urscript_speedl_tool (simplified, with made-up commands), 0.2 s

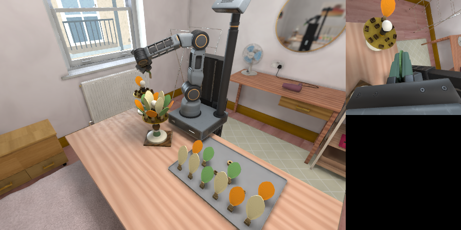R -185 351 1119, -2 62 78, 60 -62 50, 2. Base. Camera 1573, -1 54 84, 100 1 0

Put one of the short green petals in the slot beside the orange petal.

speedl(in_tool([0.165, 0.001, 0.131, -0.28, -0.47, 0.48]), a=5)
rq_move(247)
set_base([0.000, 0.000, 0.00])
